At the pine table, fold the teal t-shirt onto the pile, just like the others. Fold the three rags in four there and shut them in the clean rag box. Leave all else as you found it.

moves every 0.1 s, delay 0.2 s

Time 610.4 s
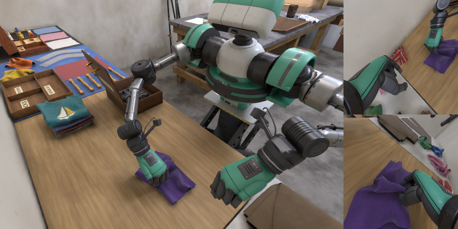C539 R490655349504600503572499430000t515541620i517556622m506544568r490540561l479540555e468598446 L534611311493600505594505533020t515478624i515428625m506457575r490460566l478461560e642581333

R499505500t501497502i499503502m500500497l500501498
Rt500497502i499504502r500501499
R499505501t500492502i499507502m500500501r500500502l500500501
R499505501t499485503i498513502m500500505r500500504
Rt499480502i498517502m500498506r500499507l500499504
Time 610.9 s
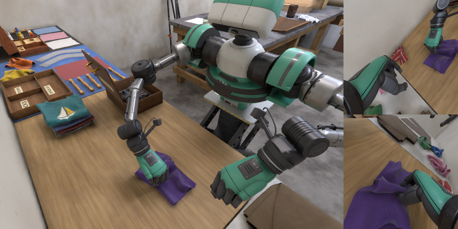C539 R491655348505600503572499430000t515540622i517557623m507544564r490541558l478541552e468598446 L534611311493600505594505533020t515478624i515428625m506457575r490460566l478461560e642581333

R499504501t499480502i498517502m500500507l500499503
Rt499482501i499514501r500500504
Rt500486501i500512501m500501503l500500502
Rt500489501i500510501
Rt500498501i500502501l501499503
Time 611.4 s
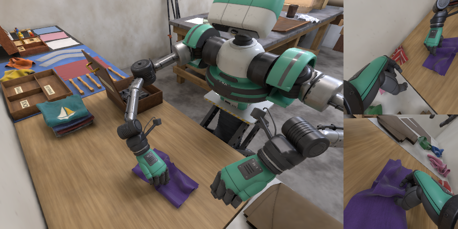C539 R490654348505600503571499430023t515520624i515573625m507544573r490540565l478540556e468598446 L534611311493600505594505533020t515478624i515428625m506457575r490460566l478461560e642581333

R500504501t500512499i500492499l501499501
Rt502525495i502480496m500500497r500500497l501500499
Rt503536489i504469490l500500497
Rt503530490i504474491m500500497r500500497l501500497
Rt501513496i502489497m500500497r500500497l501500498
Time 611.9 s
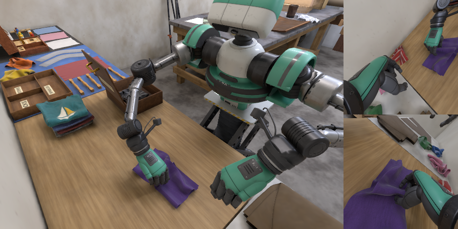C539 R490655349504600503572499430006t516532622i516562623m507544572r490540564l479539558e468598446 L534611311493600505594505533020t515478624i515428625m506457575r490460566l478461560e642581333

R500502500t500505500i500496500m500500497l501501498
R500503500t499501501i499499501m500500497r500500497l500500498
Rt499500501i499501501m500500497l500500498
Rt499499501i499502501m500500497r499500497l500500498
R500505500t499498501i499503501
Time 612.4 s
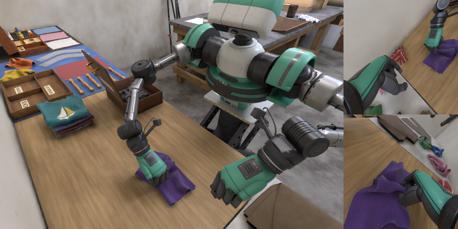C539 R490655349504600503571499430000t517540621i517556622m507544567r491540560l479540554e468598446 L534611311493600505594505533020t515478624i515428625m506457575r490460566l478461560e642581333

Rt499495502i499505502m500500501r500500501l500500501
Rt498490502i498508502m500498504r500500504l501499503
R499504501t498486503i498511503m499500507r500502506l500500504
Rt498486503i498511503m499501505r500501505l500499503
Rt499487502i499511502m500501504
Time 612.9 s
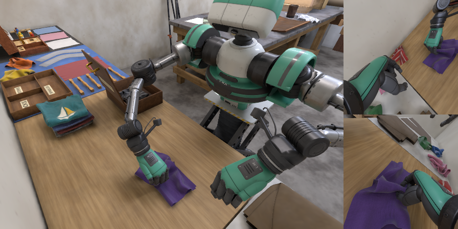C539 R491655348505600503571499430000t516537622i516559623m507542568r490540561l479539555e468598446 L534611311493600505594505533020t515478624i515428625m506457575r490460566l478461560e642581333

Rt499488502i499510502r500500502l500500502
R499505500t499489501i499510501m500500502r500500502l500500502
Rt499497501i499505501l500500502
R499505501t500501500i500501500
R499504501t501510498i501492498m500500499r500500499l501501500
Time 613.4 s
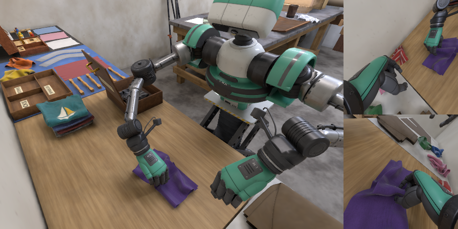C539 R490654348505600503571499430014t515526624i515567625m506543573r490541566l478539558e468598446 L534611311493600505594505533020t515478624i515428625m506457575r490460566l478461560e642581333

Rt501519495i502482495m500500497r500500497l501501498
Rt502528490i504474490
Rt504534483i506469483m500500497r500500497l500500497
R501502500t503526488i505477488m500500497r500500497
R501503500t502522490i503480490m500500497l500500498
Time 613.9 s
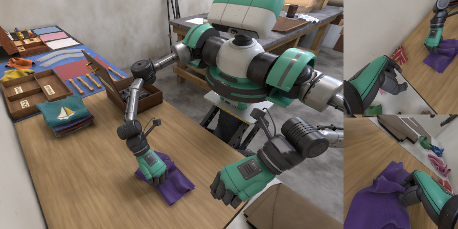C539 R490655349504600503571499430000t516539621i517555622m506544571r490541564l479540557e468598446 L534611311493600505594505533020t515478624i515428625m506457575r490460566l478461560e642581333

Rt502518493i503483493m500500497r500500497l501501498
Rt501513496i502488496m500500497l501501498
R500504501t500510497i499490497m500500497r499500497l500501498
Rm500500497l500500498
Rt500512496i500488496r500501497l500500498
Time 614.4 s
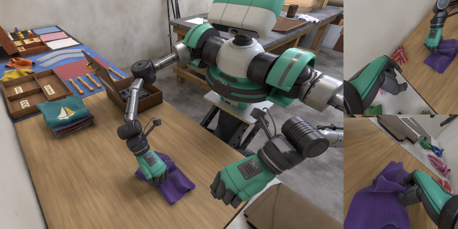C539 R490655348504600503571499430000t517540622i519555623m506544566r491541560l479540554e468598446 L534611311493600505594505533020t515478624i515428625m506457575r490460566l478461560e642581333

Rt502515494i502486494m500501498r500501498l500501499
Rt503520492i504481492r500501499
Rt504530484i506471483r500502499
R499504500t505534481i507468480
Rt506537478i508466477
Ri508465477
Rt506538477i508464476l500500499
hold
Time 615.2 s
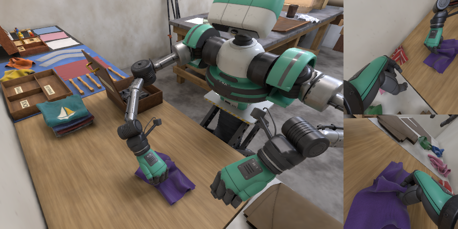C539 R491655349505600503572499430000t515540622i517554623m507545563r490543556l478542551e468599446 L534611311493600505594505533020t515478624i515428625m506457575r490460566l478461560e642581333

hold
hold
Rt507538477
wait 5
Ri508463475
hold
hold
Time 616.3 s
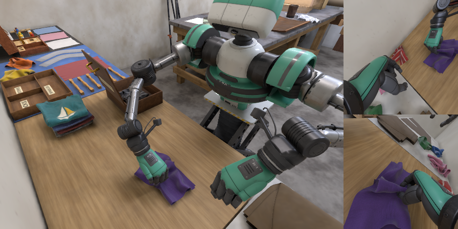C539 R491654348505600503572499430000t514541622i517555624m507545563r490543556l478542551e468599446 L534611311493600505594505533020t515478624i515428625m506457575r490460566l478461560e642581333

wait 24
Rt509537477
hold
hold
R499502501
R499499501
R499495500
R499491500
R500489500
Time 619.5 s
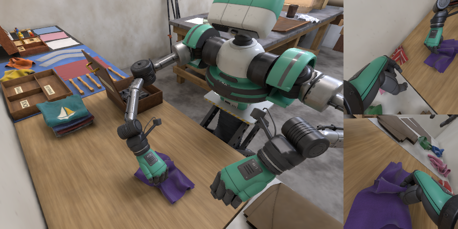C539 R490654349505600503571499430000t512542622i517555624m506545563r490543556l478542551e468598446 L534611311493600505594505533020t515478624i515428625m506457575r490460566l478461560e642581333

R500489500
R500489500
R500489500
R500489500
R500490500
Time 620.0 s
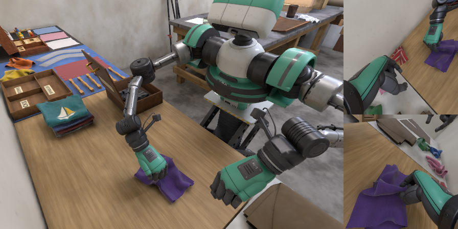C539 R490649349504600503572499430000t512542622i517555624m506545563r490543556l478542551e467596446 L534611311493600505594505533020t515478624i515428625m506457575r490460566l478461560e642581333

R500492500
R500494500
R500496500
hold
hold
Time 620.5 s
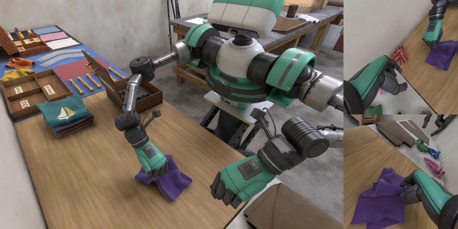C539 R490645348504600503572499430000t512542622i517555624m506545563r490543556l478542551e467595446 L534611311493600505594505533020t515478624i515428625m506457575r490460566l478461560e642581333

hold
R500496501
R501492501
R501487501
R501484501e498489500
R500483501501500501500
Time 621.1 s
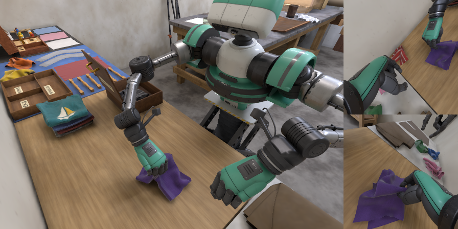C539 R490642349504600503572499430000t512542622i517555624m506545563r490543556l478542551e466594446 L534611311493600505594505533020t515478624i515428625m506457575r490460566l478461560e642581333

R500483501
R501483500500500500500
R501483500
R501486501
R501489501
